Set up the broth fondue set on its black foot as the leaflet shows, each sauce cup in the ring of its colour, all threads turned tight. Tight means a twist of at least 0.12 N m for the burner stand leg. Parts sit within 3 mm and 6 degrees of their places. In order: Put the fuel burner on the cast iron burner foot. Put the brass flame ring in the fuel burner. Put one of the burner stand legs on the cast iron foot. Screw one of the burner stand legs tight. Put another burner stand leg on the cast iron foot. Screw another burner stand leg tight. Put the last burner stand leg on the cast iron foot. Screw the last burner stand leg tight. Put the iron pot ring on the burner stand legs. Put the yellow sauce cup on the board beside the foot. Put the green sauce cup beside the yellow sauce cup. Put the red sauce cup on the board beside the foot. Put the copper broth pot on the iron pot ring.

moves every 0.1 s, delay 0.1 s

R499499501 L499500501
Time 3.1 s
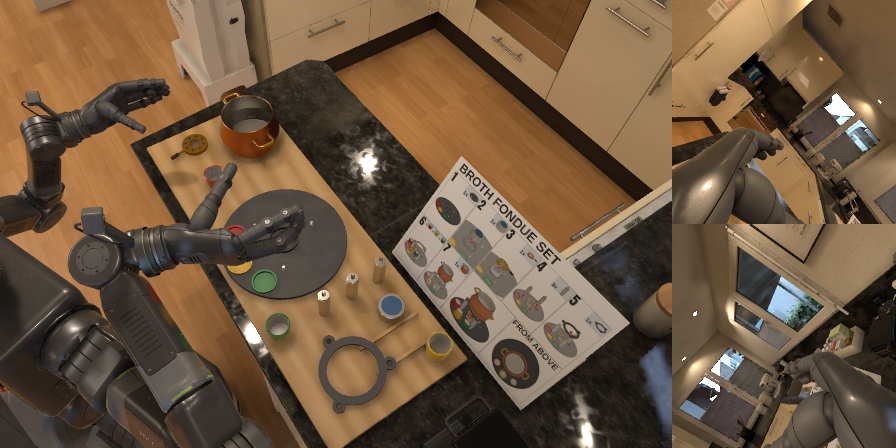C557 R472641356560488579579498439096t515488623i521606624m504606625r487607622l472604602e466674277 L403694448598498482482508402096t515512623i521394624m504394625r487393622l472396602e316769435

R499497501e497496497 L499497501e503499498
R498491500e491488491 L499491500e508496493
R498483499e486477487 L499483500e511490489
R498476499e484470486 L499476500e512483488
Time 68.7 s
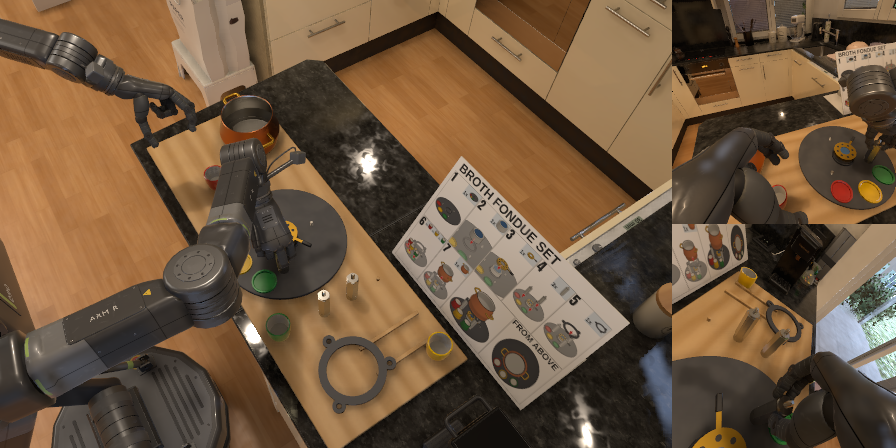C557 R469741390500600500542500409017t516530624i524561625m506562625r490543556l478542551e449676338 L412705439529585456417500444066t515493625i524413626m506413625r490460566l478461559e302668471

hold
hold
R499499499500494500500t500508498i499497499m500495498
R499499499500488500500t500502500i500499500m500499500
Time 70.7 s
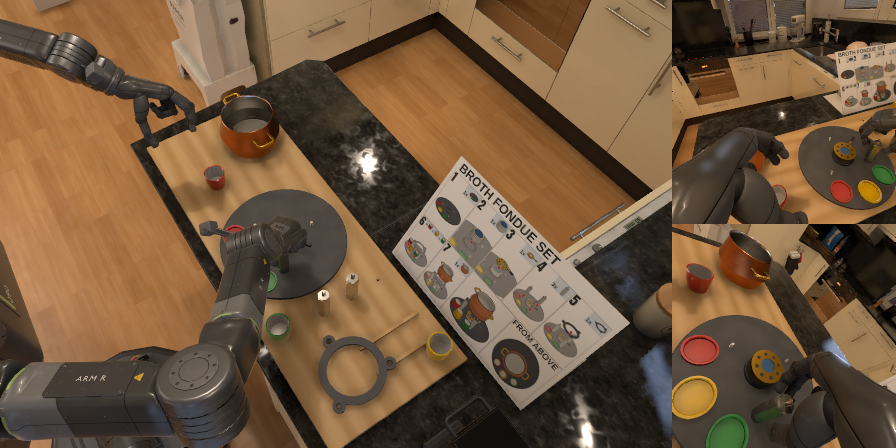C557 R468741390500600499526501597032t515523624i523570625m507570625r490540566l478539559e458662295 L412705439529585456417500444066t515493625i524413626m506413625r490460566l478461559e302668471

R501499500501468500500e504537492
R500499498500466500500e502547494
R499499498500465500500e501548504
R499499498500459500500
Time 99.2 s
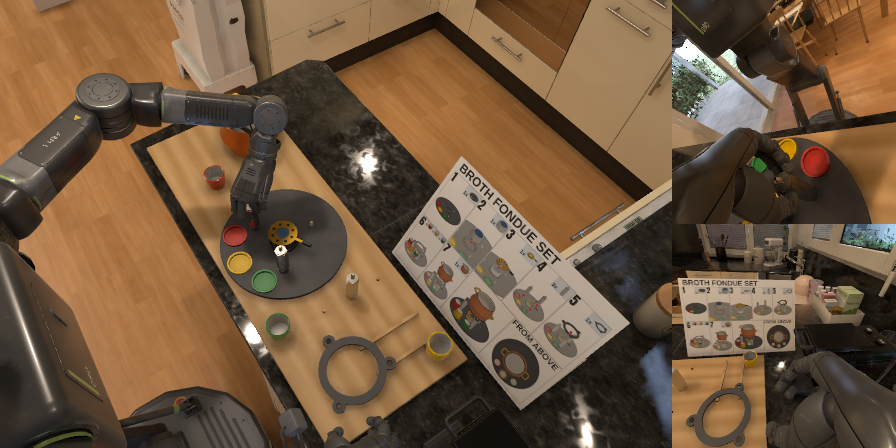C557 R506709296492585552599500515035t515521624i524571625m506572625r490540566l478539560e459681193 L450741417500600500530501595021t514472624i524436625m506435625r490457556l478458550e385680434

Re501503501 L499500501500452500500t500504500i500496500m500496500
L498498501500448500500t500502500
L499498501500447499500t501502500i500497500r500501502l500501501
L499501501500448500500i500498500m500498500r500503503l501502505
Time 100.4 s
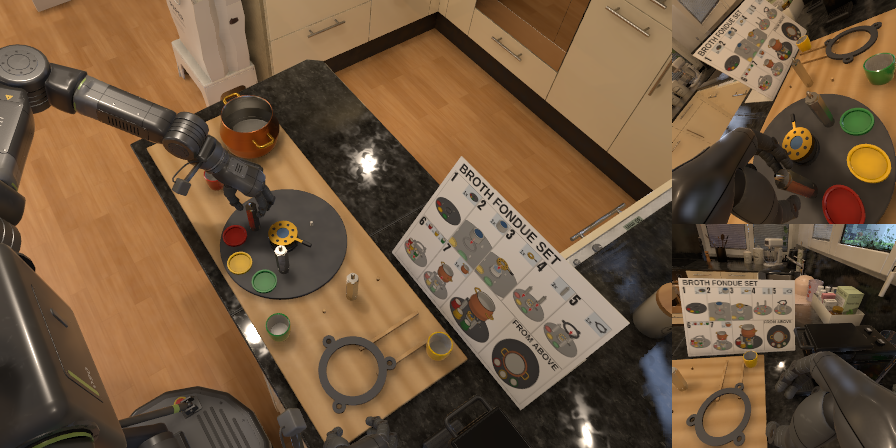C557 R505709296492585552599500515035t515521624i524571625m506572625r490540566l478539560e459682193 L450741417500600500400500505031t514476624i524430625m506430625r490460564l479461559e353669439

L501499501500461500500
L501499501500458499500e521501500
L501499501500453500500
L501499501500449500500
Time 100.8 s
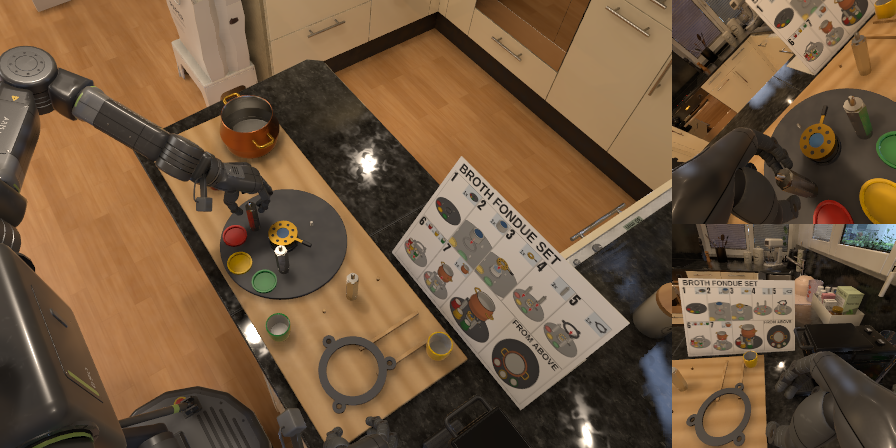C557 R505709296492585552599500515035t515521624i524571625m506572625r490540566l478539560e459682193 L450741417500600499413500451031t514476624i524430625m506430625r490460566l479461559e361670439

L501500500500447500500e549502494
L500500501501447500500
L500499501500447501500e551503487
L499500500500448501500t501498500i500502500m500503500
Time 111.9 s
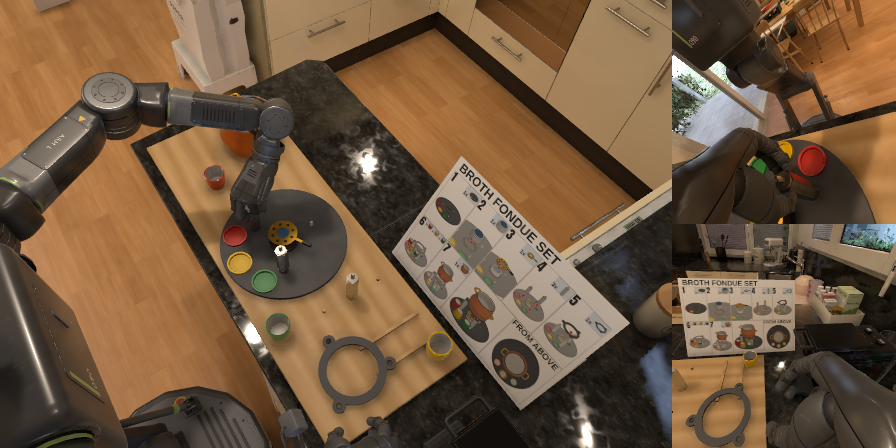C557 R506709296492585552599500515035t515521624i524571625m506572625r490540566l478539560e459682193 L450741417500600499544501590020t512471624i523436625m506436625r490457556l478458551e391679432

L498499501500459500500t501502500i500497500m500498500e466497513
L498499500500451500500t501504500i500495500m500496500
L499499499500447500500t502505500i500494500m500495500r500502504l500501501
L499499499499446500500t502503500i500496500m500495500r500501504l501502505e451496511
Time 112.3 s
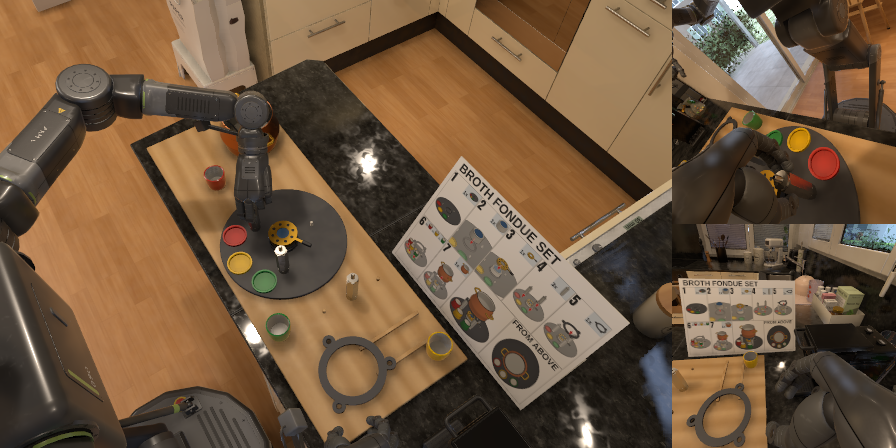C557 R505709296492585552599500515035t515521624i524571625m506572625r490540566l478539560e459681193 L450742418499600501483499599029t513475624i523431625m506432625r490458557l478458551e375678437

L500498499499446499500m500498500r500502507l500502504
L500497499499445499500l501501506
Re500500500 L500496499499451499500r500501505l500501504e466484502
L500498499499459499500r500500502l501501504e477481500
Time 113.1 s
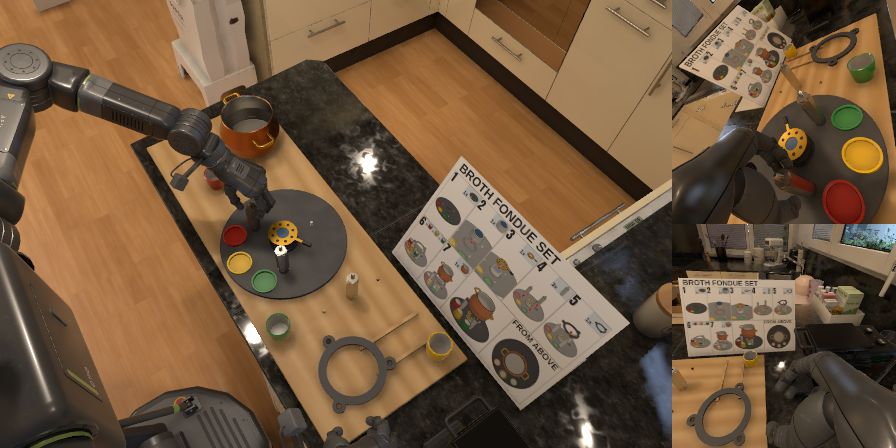C557 R505709296492585552599500515035t515521624i524571625m506572625r490540566l478539560e459682193 L450742417499600500402499518032t514476624i523430625m506430625r490460566l478461559e354668439

L500499500500466500500
L500499501500463500500
L501498501500461499500
L501499501500456500500
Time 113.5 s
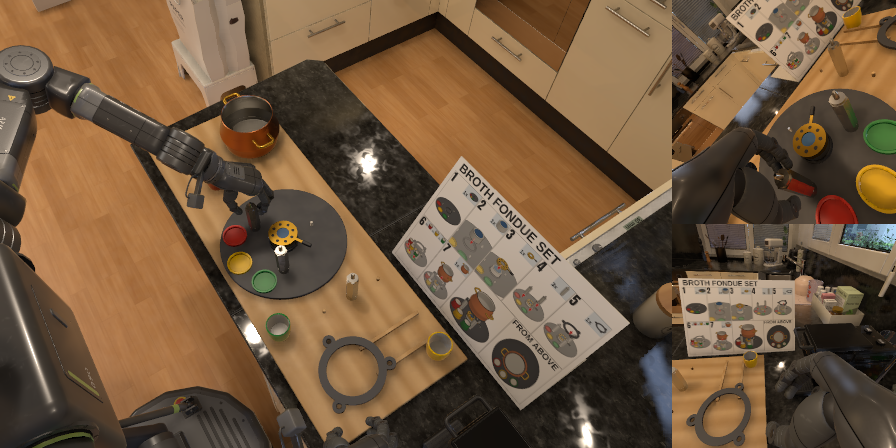C557 R505709295492585552599500515035t515521624i524571625m506572625r490540566l478539560e459683193 L449741417500600500405499468032t514476624i523430625m506430625r490460566l478461559e356671439

L501499501500451500500e537500498
L501499501500448500500
L501499501500446500500
L500500500500446501500e551503490
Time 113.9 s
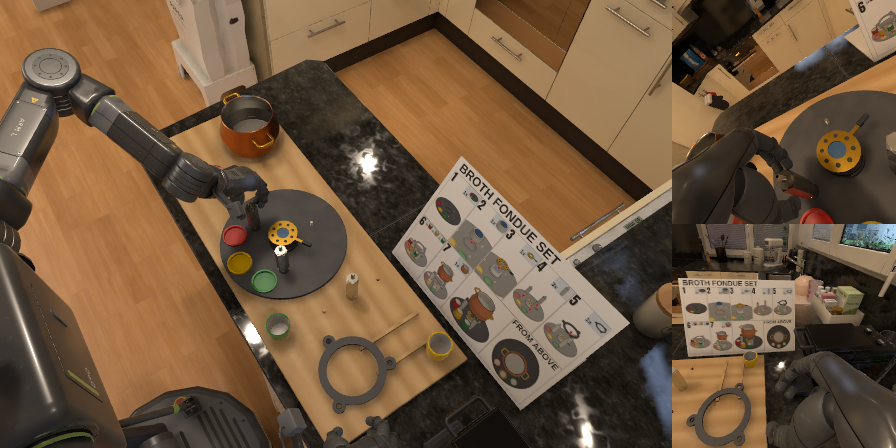C557 R505709295492585552599500515035t515521624i524571625m506572625r490540566l478539560e459683193 L450741418501600499449499414032t514476624i523430625m506430625r490460566l478461559e372672438

L500500500500447501500t501499500i500502500m500501500
L499500500500452501500t501494500i500505500m500505500
L499501500500459501500t500496500i500505500e533502487
L499500500500469501500t500496500i500505500m500505500e525493489
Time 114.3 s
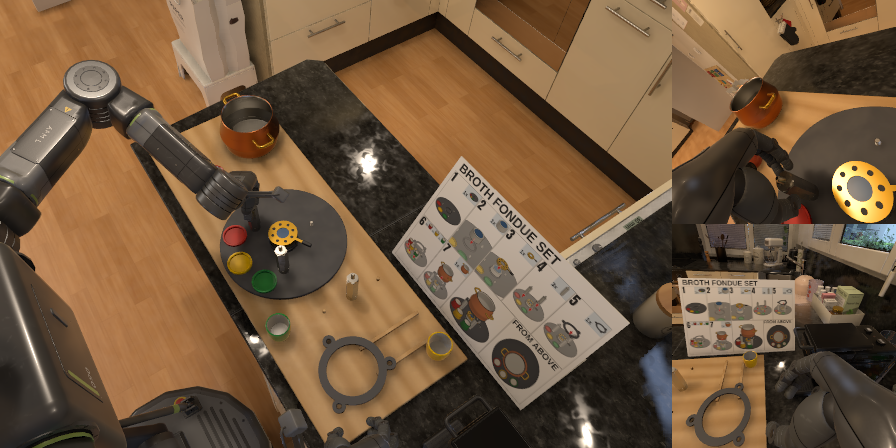C557 R506709295492585552599500515035t515521624i524571625m506572625r490540566l478539560e459682193 L450741417501600499514499401024t515473624i524434625m506433625r490460566l478461559e389674433

L499499501500480501500t500497500i500505500m500505500
L498499501500494501500t500497500m500505500
L499498501500506500500t501493499i500504499m500503499
L499499501500519500500t502481494i499508497m499507496r500500497l501500498
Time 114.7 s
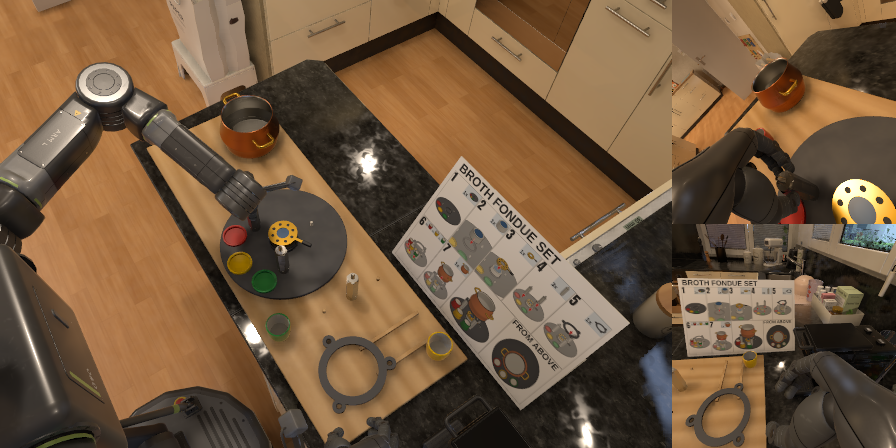C557 R506709295492585552599500515035t515521624i524571625m506572625r490540566l478539560e459683193 L450741417500600500527500404020t515472624i524437626m507437626r490460566l478461559e392673432

L499500501500530500500t503472489i498513495m499512494e482491507
Re499497499 L499499501500542499500m499511495r500500497l501500497
L499499501499551499500t503472489i498515495m500511496r500500497e455497515
L499499501499556499500l501500498
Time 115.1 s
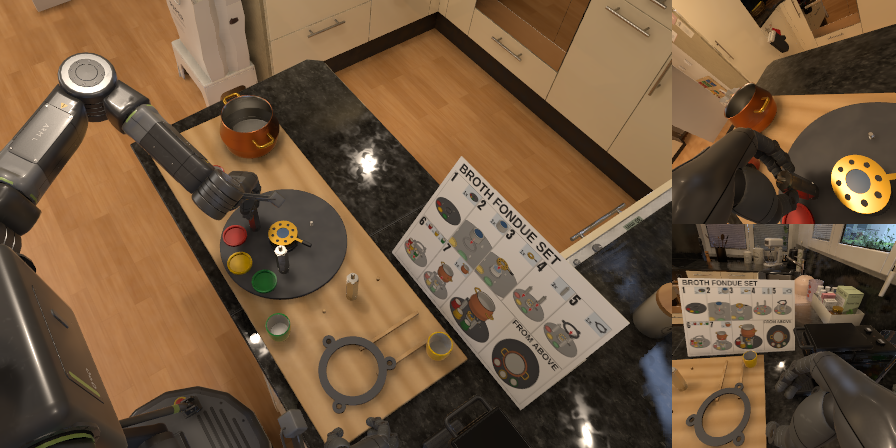C557 R506709295492585553599500515035t515521624i524571625m506572625r490540566l478539560e459682193 L450741417500600499473499404016t515469624i524437625m506439624r490460562l479461556e380670436

L499499501500558499500t503474490r500500497l500500498
L499499500500557500500t503476491i497514495m500509496r500500497l500500498e449497507
L499499500500554500500t503479493i497513496m500508497l500500498
L499500500500548499500t502482494i497511496m500507497r500499497l500499498
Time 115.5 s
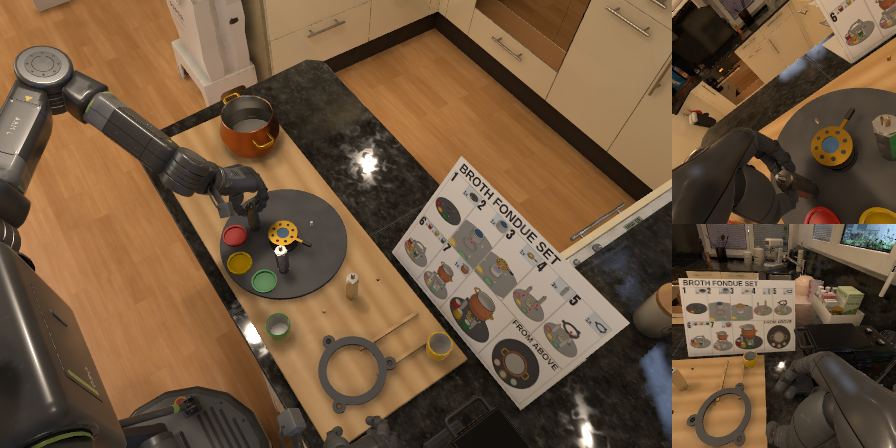C557 R505709296492585552599500515035t515521624i524571625m506572625r490540566l478539560e459682193 L450741418499600500412499452016t515469624i525437625m506439625r490460559l479461554e360670439

L499500499499541499500t502483494l500499498
L499500499499536500500t502484495m500506498
L499500499499534500500t502485495r500499499l500499499e497492499
L499499499499532500500t503483494i497513496m500507497l500499499
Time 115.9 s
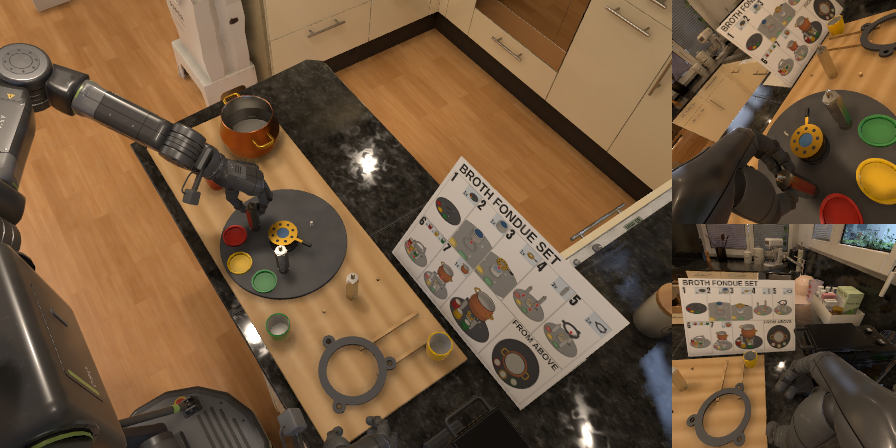C557 R505709296492585552599500515035t515521624i524571625m506572625r490540566l478539560e459682193 L450741418500600500400500504016t515468624i524436625m506438625r490459557l478459552e354668439

L499499499499531500500t503482494m500508497r500499499e501508501
L499499499499531500500t503481494i497514496r499499499l500499499e502521502
L499499499500535501500t503481493e507526502
L498499499500541501500r500499499e516529500
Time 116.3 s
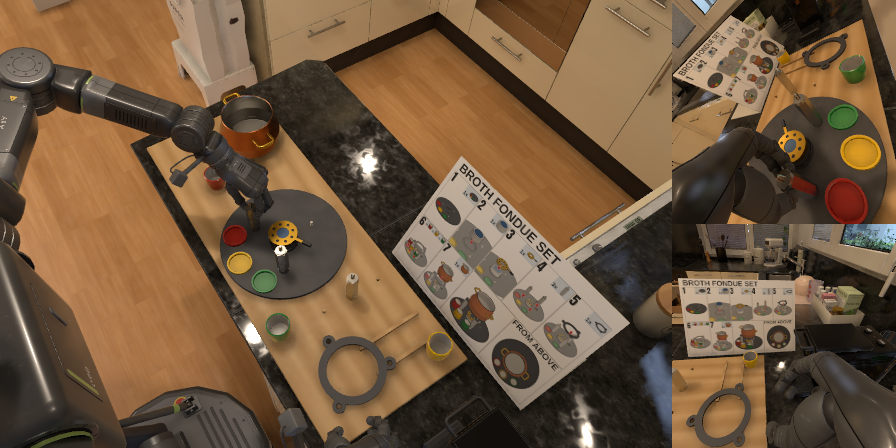C557 R505709296492585552599500515035t515521624i524571625m506572625r490540566l478539560e459682193 L450741418500600500412500547016t515468624i524436626m506438625r490458556l478458551e356674439

L498499499499546500500t502482494
L498500499499551500500t503483494r500499500
L498500499500555500500t503484495i498513496e547506495
Re500499500 L497499499500559501500t501484495m500506497
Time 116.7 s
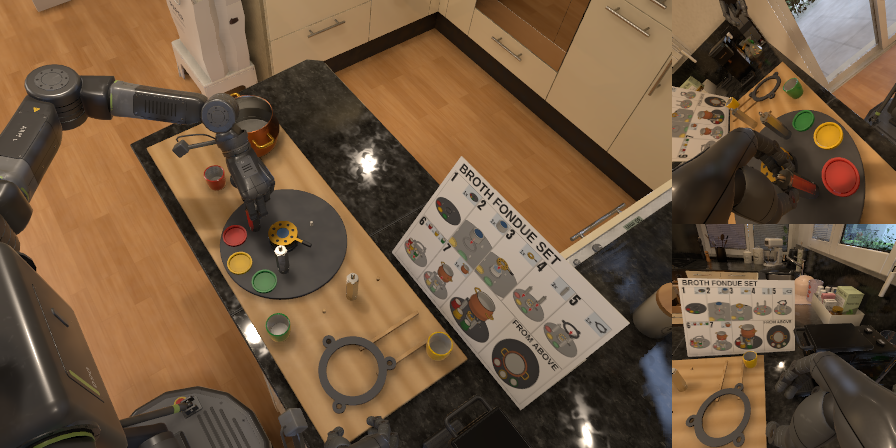C557 R506709296492585552599500515035t515521624i524571625m506572625r490540566l478539560e459683193 L451742418501600500462501593016t517469624i524436626m506440625r490457556l478458551e369681438

L496499499500558501500t499484495m500505498
L495499499500551501500t497485495i498513496m500504498
L494499500501542501500t494485495m501502499e535497488
L494499501501530501500t490485495i498514495m501499500e525496490
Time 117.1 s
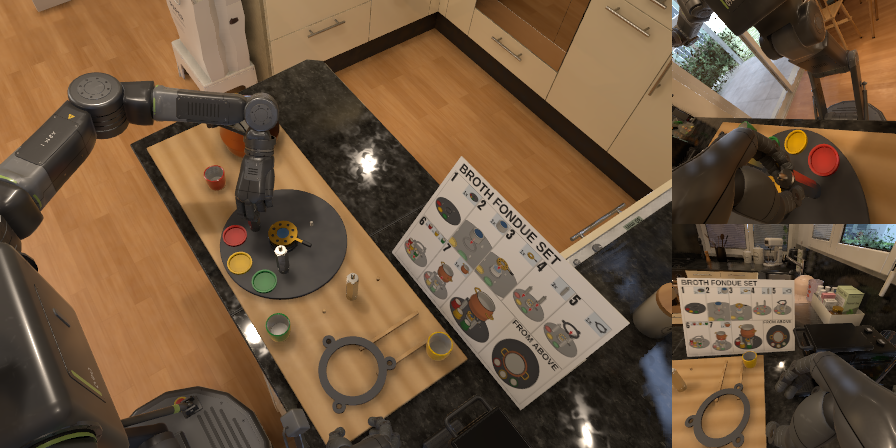C557 R506709296492585552599500515035t515521624i524571625m506572625r490540566l478539560e459682193 L452742417502600499531501595014t525468624i523435626m505443624r490457556l478458551e387681434

Re500499500 L493499501501520502500t487485495e517497493
Lt484486495i499515495
L493499502501505502500t493490497i499511497m501498500
Lt495497499i500504499m501499500
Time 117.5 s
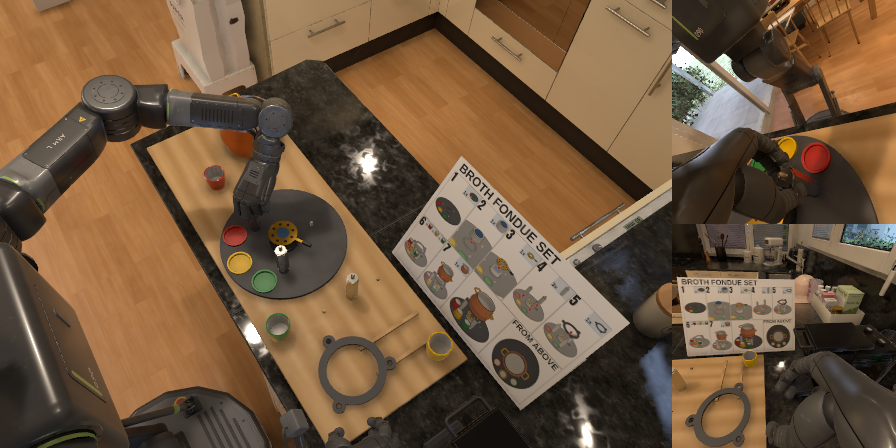C557 R506709295492585552599500515035t515521624i524571625m506572625r490540566l478539560e459682193 L452742417501600499546500589013t527468623i524435626m504444623r490457556l478458551e391681432

Lt499501500i499499500m500499500
Lt499502500i499498500m500498500
Lt498502500i499498500m500496501
Lt498502500i500497500m500495501
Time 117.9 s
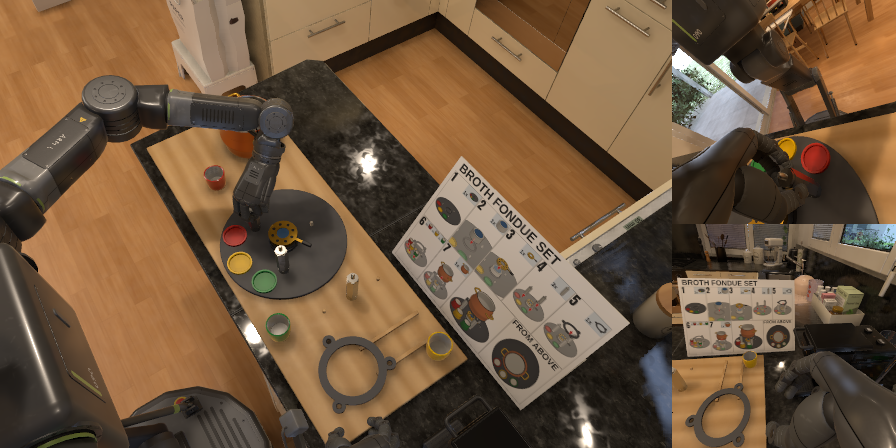C557 R506709295492585552599500515035t515521624i524571625m506572625r490540566l478539560e459682193 L451742417500600499547501588017t528470623i523433626m504443623r490457556l478458551e391681432

Lt497506501i500495500m500491501r500501501l500501501
Lt494507501i501495500m501487501r500500503l501503503
L500500501500500500500t492506501m502486501r500502506l500501504
Lt492503500i501499499m502492500r500501503l501502504
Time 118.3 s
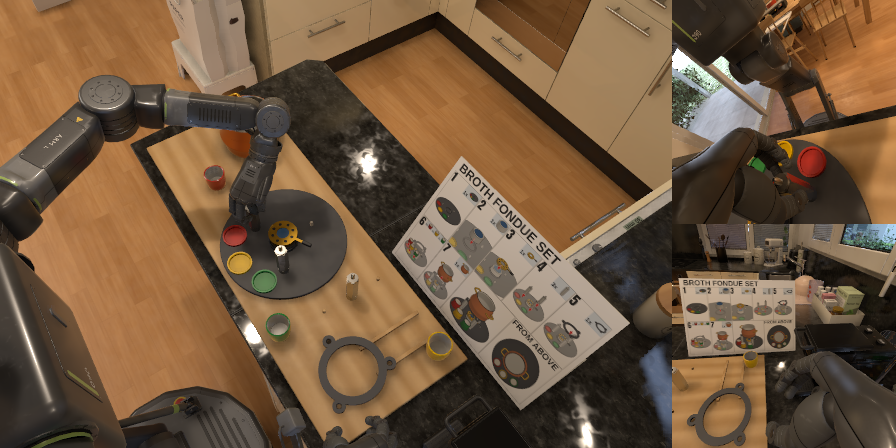C557 R505709296492585552599500515035t515521624i524571625m506572625r490540566l478539560e459682193 L450742418500600500547500588033t521477624i523428626m505429625r490458559l478460553e391681432

Lt494502500m501499500r500503504l501501505
Lr500502504l501501504
Ll500500504
Ll500500502
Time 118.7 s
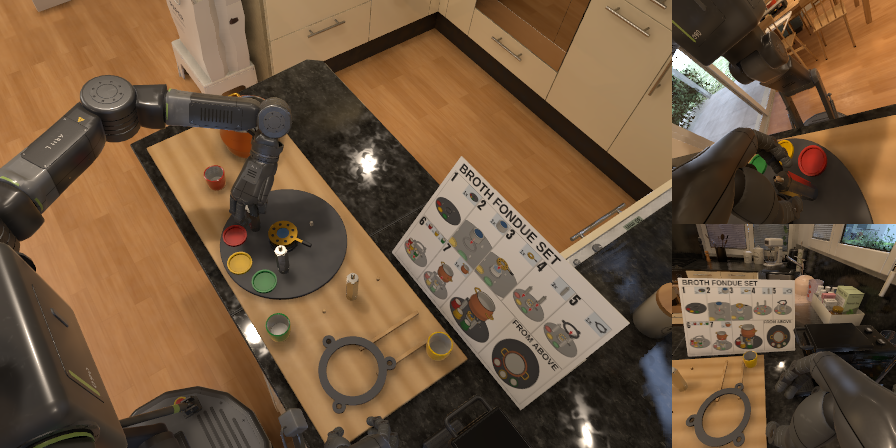C557 R506709296492585552599500515035t515521624i524571625m506572625r490540566l478539560e459682193 L450742418500600499547501588036t516478624i524428625m506428625r490461564l478461559e391681432

Lr500499502
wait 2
L501485499
L504473496500498500500t499502500i500498500m500498500
L512471490500489500500
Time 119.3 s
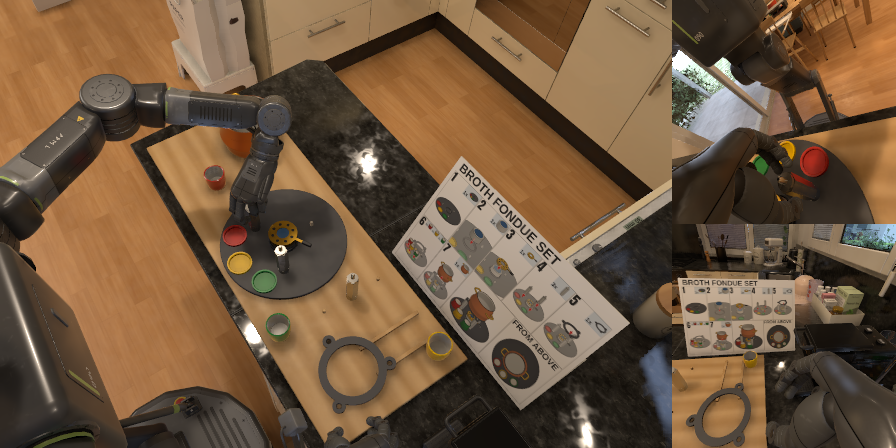C557 R506709296492585552599500515035t515521624i524571625m506572625r490540566l478539560e459682193 L451736417500600499547500588036t515479624i524427625m506427625r490460566l479461560e391679432

L519479485500478500500e502490500
Re500500500 L524488481500471500500t500501500
L527493479500468500500
L528495479500467500500
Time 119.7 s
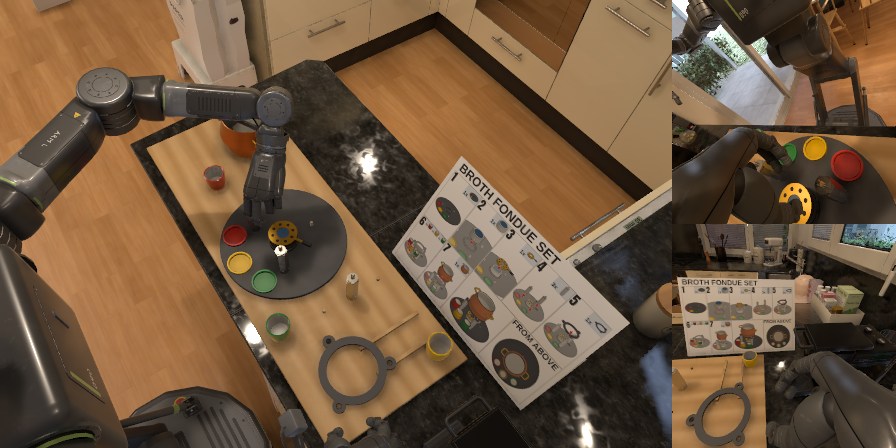C557 R506709295492585552599500515035t515521624i524571625m506572625r490540566l478539560e459682193 L461730410500600500512500599040t515480624i524426625m506426625r490460566l479461560e392675432

L528499479500466500500
L528497478500466499500
L528496478500466499500
L528497478500466499500
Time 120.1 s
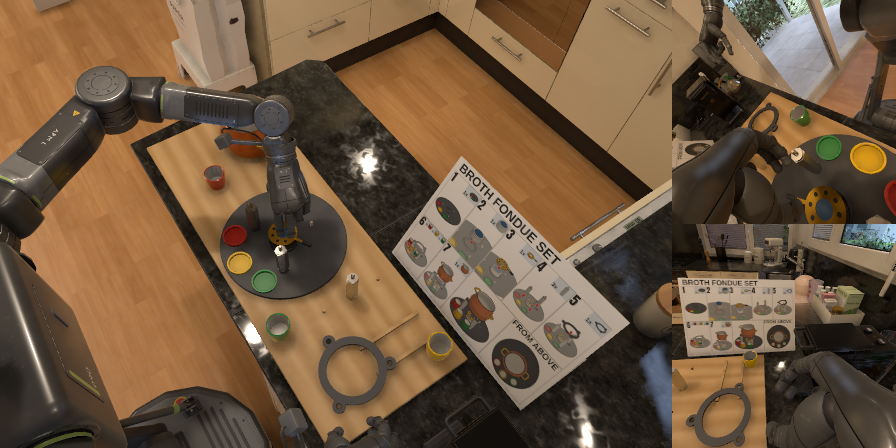C557 R506709296492585552599500515035t515521624i524571625m506572625r490540566l478539560e459682193 L473730401499600500465500594040t515480624i524426625m506426625r490460566l479461560e392675432

L528497478500466499500e502487498
L528497479500467499500e508482495
L528497479500467499500e511477492
L528497478500467499500
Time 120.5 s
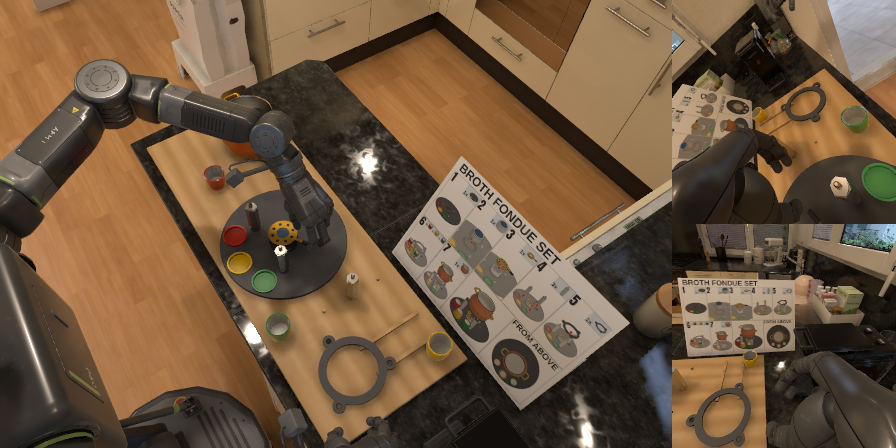C557 R506709295492585552599500515035t515521624i524571625m506572625r490540566l478539560e459682193 L485729392499600500426499567040t515480624i524426625m506426625r490460566l479461560e395668430

L528497478500467499500
L528496478500466499500
L528497478500466499500
L527498478500466499500
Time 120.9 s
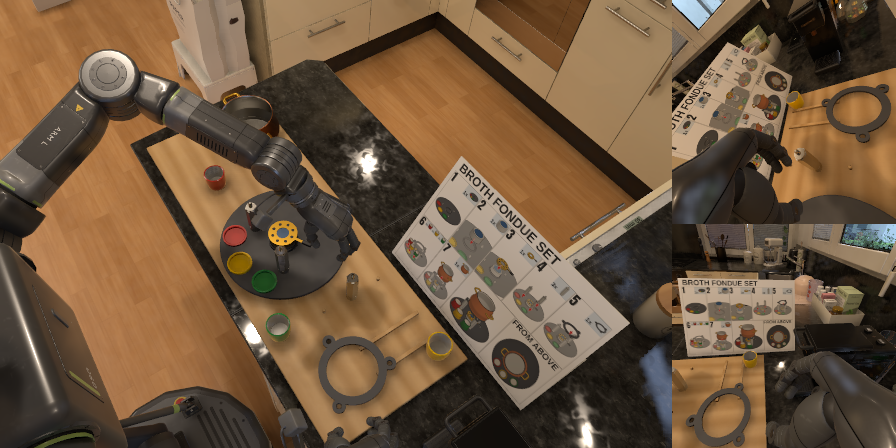C557 R506709295492585552599500515035t515521624i524571625m506572625r490540566l478539560e459682193 L497728383500600499404500526040t515480624i524426625m506426625r490460566l479461560e405655420

L526500480500468500500
L519507486500477500500e525497474
L510513492500489500500e515514491
L503511498500496499500e507515500
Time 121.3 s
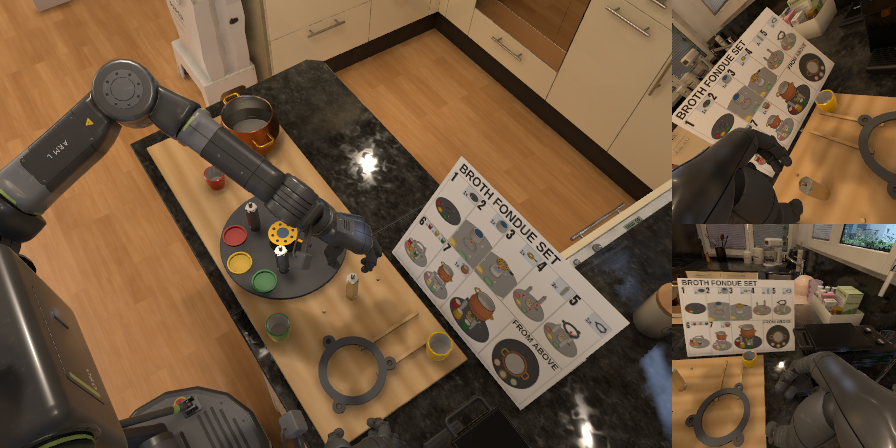C557 R506709295492585553599500515035t515521624i524571625m506572625r490540566l478539560e459682193 L505731376499600499400499495040t515480624i524426625m506426625r490460566l479461560e415652410

hold
hold
hold
hold
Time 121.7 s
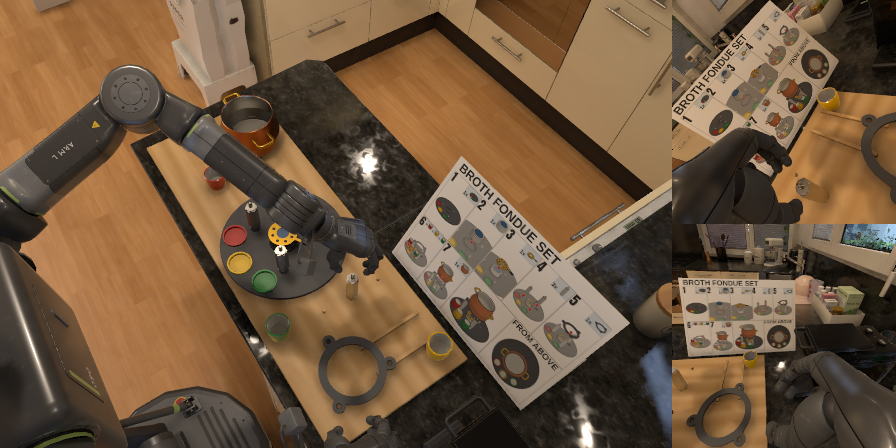C557 R505709296492585552599500515035t515521624i524571625m506572625r490540566l478539560e459682193 L505732376500600500400500494040t515480624i524426625m506426625r490460566l479461560e416654410

L499500500
L499501501
L499508501e501509502
L499515501e503519504
